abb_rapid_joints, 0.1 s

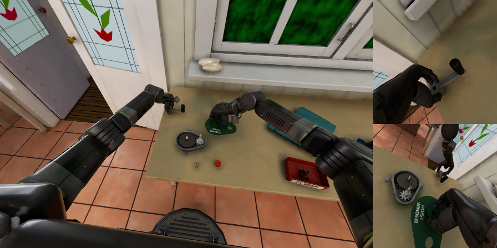R joints 61 29 -72 73 81 -51 -28, 551 -85 98, 0 0 -100, 47 88 0, 17, tips 15 24 124, 15 67 125, 6 45 62, -10 43 55, -22 42 50. L joints 56 14 -49 39 40 -44 9, 675 184 40, -1 0 -100, -99 17 1, 23, tips 15 -28 124, 24 -65 125, 5 -66 125, -10 -43 56, -22 -42 51. Torso joints 334. Base. Head 7 51. Camera 77 8 679, 61 8 -79, 12 -99 0
T_ROB_R: MoveAbsJ [60.8,29.0,-71.8,72.6,80.9,-50.6,-28.3], vmax, fine, tool0;
T_ROB_R: g_MoveTo 17.0;
T_ROB_R: Set_thumb [15.3,24.2,124.0];
T_ROB_R: Set_index [15.1,67.2,125.0];
T_ROB_R: Set_middle [6.3,45.2,62.4];
T_ROB_R: Set_ring [-10.1,43.4,55.4];
T_ROB_R: Set_little [-22.0,41.8,50.5];
T_ROB_L: MoveAbsJ [55.7,13.8,-49.2,39.1,40.3,-44.1,9.2], vmax, fine, tool0;
T_ROB_L: g_MoveTo 23.2;
T_ROB_L: Set_thumb [15.0,-27.6,124.2];
T_ROB_L: Set_index [24.0,-65.3,124.8];
T_ROB_L: Set_middle [5.0,-66.3,125.0];
T_ROB_L: Set_ring [-10.3,-43.1,55.6];
T_ROB_L: Set_little [-21.9,-41.5,51.0];
Set_torso [333.7];
Set_base [0.0,0.0,0.0];
Set_head [6.9,50.9];

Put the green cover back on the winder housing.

T_ROB_R: MoveAbsJ [62.6,27.4,-72.9,79.2,76.0,-52.6,-18.7], vmax, fine, tool0;
T_ROB_R: g_MoveTo 1.9;
T_ROB_R: Set_thumb [19.3,63.4,107.2];
T_ROB_R: Set_index [21.8,29.1,106.0];
T_ROB_R: Set_middle [6.3,45.3,62.3];
T_ROB_R: Set_ring [-10.3,43.7,55.2];
T_ROB_R: Set_little [-21.6,41.9,50.4];
T_ROB_L: MoveAbsJ [55.7,13.7,-49.2,38.9,40.4,-43.9,9.1], vmax, fine, tool0;
T_ROB_L: g_MoveTo 8.6;
T_ROB_L: Set_thumb [17.3,-55.4,114.3];
T_ROB_L: Set_index [22.4,-52.7,120.8];
T_ROB_L: Set_middle [5.5,-51.4,118.9];
T_ROB_L: Set_ring [-10.4,-43.3,55.1];
T_ROB_L: Set_little [-21.4,-41.3,51.8];
Set_base [0.1,-0.1,0.0];
Set_head [6.8,51.0];
